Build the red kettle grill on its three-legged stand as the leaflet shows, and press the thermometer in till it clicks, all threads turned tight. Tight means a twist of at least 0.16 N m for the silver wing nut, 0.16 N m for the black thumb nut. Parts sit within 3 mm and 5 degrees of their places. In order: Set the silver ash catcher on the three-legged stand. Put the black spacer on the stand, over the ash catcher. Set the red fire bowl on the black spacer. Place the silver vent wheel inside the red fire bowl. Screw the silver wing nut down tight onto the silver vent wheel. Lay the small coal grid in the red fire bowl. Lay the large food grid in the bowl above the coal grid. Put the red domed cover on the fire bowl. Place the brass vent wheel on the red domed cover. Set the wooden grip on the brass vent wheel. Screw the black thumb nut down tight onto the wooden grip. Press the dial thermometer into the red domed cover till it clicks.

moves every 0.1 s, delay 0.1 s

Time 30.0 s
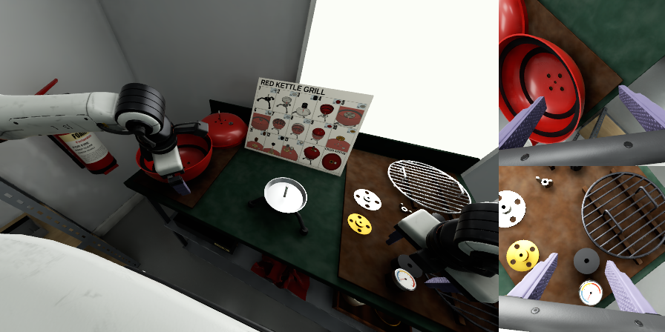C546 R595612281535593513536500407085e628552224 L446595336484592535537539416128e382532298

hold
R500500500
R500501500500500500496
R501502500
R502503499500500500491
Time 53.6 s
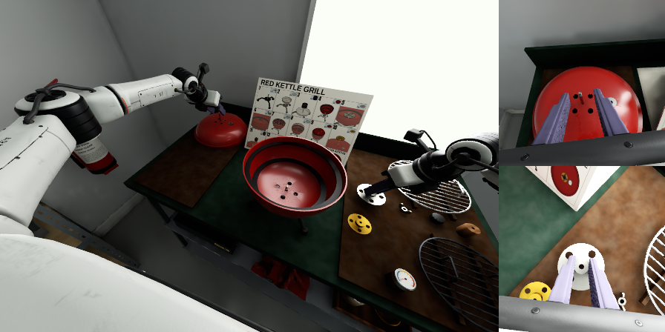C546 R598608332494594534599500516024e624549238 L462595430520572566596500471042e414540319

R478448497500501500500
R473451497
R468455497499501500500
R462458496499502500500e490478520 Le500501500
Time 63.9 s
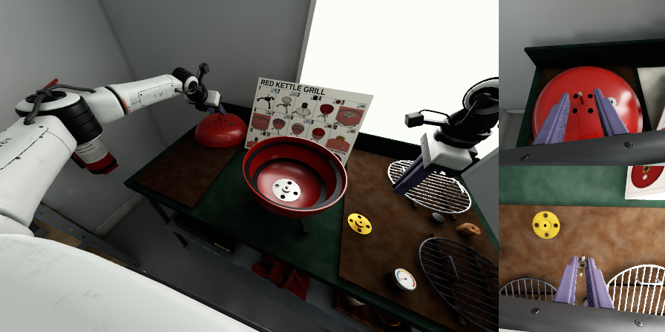C546 R601594323501600500542499591015e617538252 L462595430520572566596500471042e414541319

R463473505500469501500
R462474505500469500500
R461476504500469500500e485482517
R461478504500469500500e484479516
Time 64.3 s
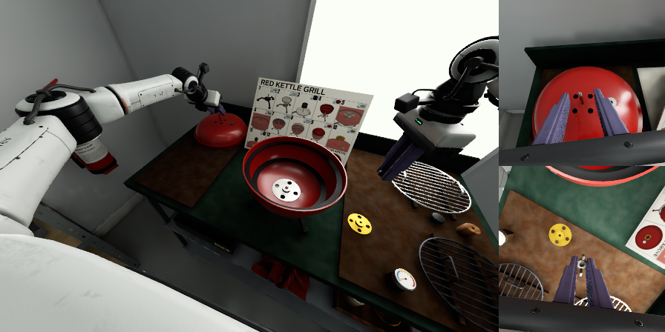C546 R584582325500600500495500600015e612532259 L462595430520572566596501471042e414541319

R460480504500469500500e482479516
R459482505500468500500e481479514
R457484505500468501500
R456487504500469501500
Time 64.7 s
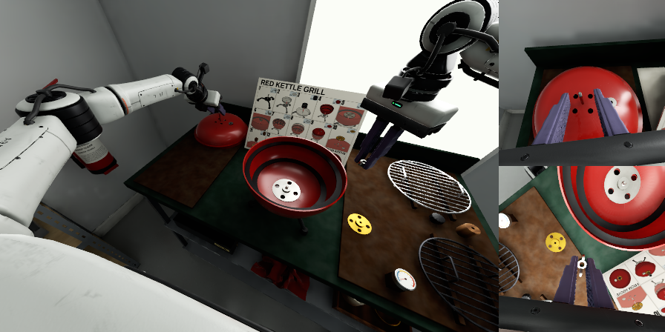C546 R566574327501600501448500586015e603523266 L462595430520572566596501471042e414541319

R456492504500469500500
R455498504500469500500
R456507504500469500500
R460517503500469500500
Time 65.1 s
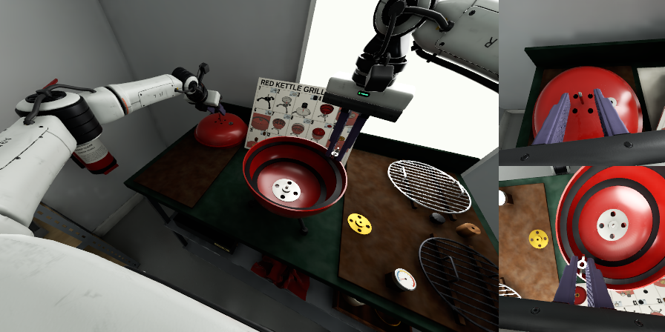C546 R546571329500600500415500552015e591522274 L462595430520572566596501471042e414541319

R466526502500469500500
R474532502500470500500
R484533501501474501500
R492530500501478501500
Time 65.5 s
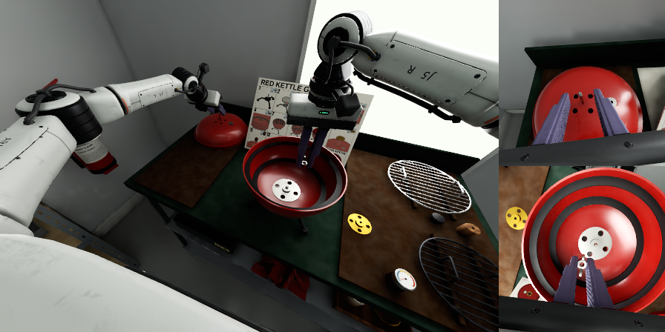C546 R533583330501600500400501508015e585529278 L462595430520572566596500471042e414541319

R497522500500484500500
R499514500500490500500
R499507500
hold
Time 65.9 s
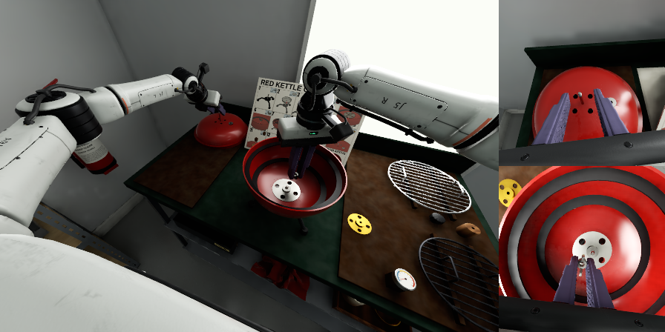C546 R531592330500600500401500487015e585533278 L462595430520572566596500471042e414541319

R500499500500500500500
hold
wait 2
R495506496
R490511493
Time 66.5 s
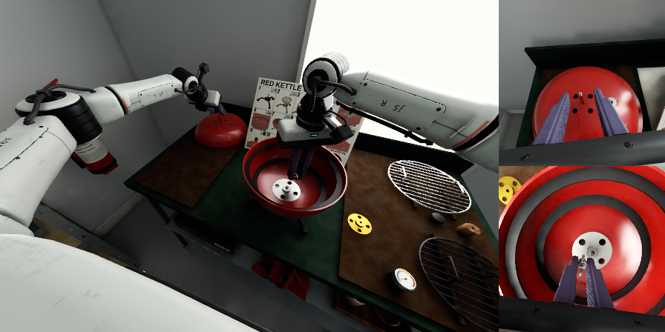C546 R531592330500600501401500486015e585533278 L462595430520572566596500471042e414541319

R489511492
R492509494
R496507497
R499504499
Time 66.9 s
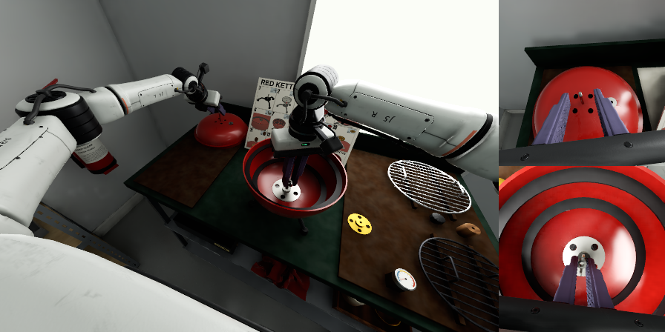C546 R527597327500600501401500486015e584535278 L462595430520572566596500471042e414541319

R499503500
R500504500
R500504500
R500503500
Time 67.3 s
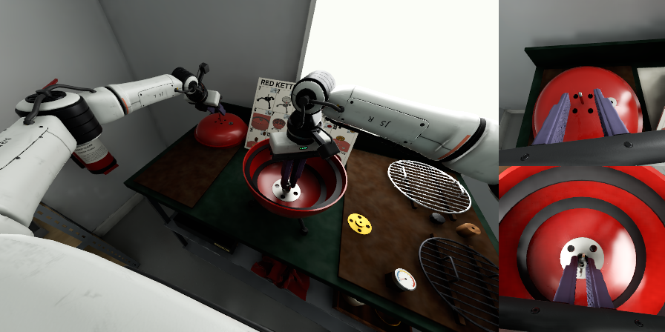C546 R527599327500600501401500486015e584536278 L462595430520572566596500471042e414541319

R500504500
R500504500
hold
hold
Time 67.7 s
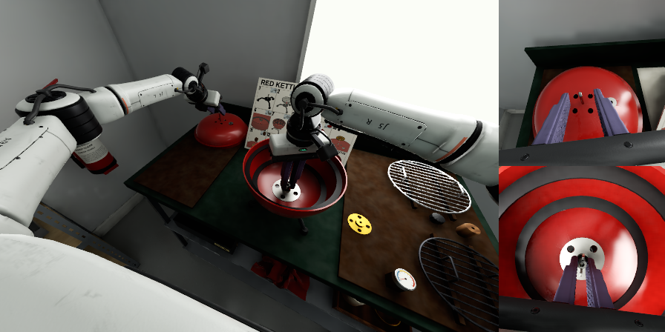C546 R527600327500600501401500486015e584537279 L462595430520572566596500471042e414541319

hold
R501503500499522500500
R500503500499544500500
R500503500500552500500
R500503499500552500500
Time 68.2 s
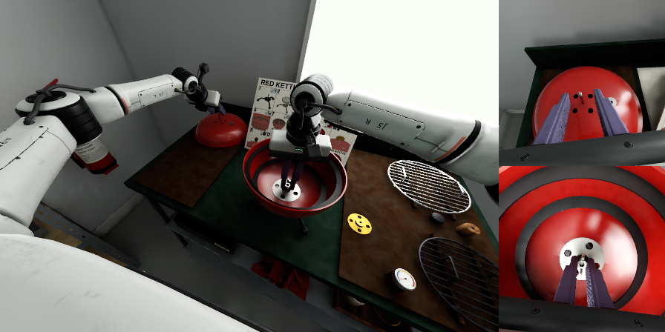C546 R527600327500600500407500538015e584537279 L462595430520572566596500471042e414541319

R500503499500552500500
R500503500500552500500
R499503500500553501500
R499503500500553501500
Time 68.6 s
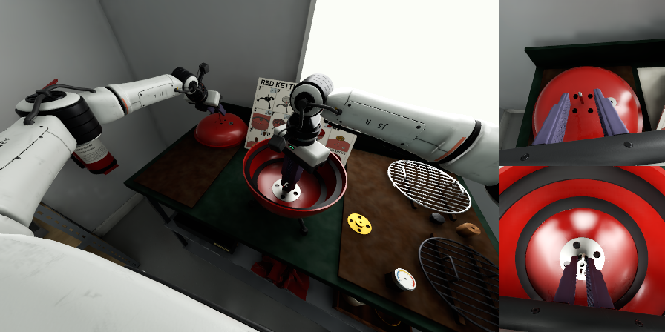C546 R527600327500600500462500592015e584537279 L462595430520572566596500471042e414541319

R499503500500552501500
R499503500500552501500
R499502501500552501500
R499502501500553500500
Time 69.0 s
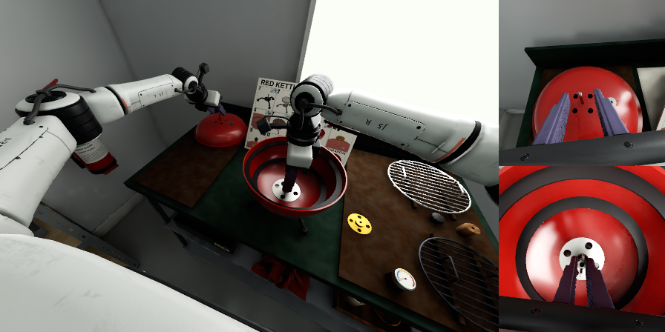C546 R527600327500600500529500596015e584537279 L462595430520572566596500471042e414541319

R499502501500553500500
R499501501500552501500
R499501501501552501500
R499501502501553500500
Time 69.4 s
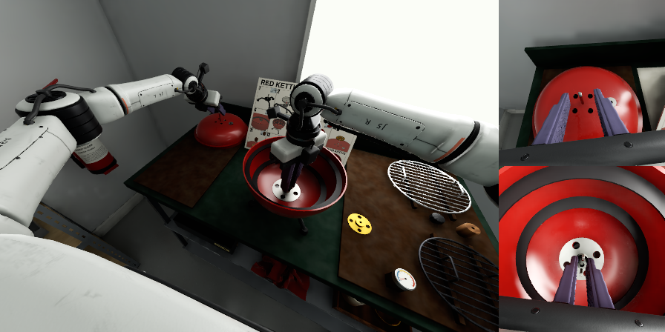C546 R527600326500600500589500546015e584537279 L462595430520572566596500471042e414541319

R500501502500553500500
R500500502500552500500
R500500502501552500500
R500500502501553500500
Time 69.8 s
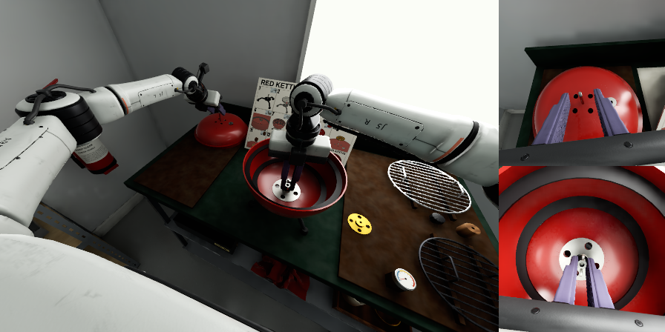C546 R527600326500600500592500460015e584537279 L462595430520572566596500471042e414541319

R500500502501553500500
R501500502501552500500
R501500502500552500500
R501500502500549500500
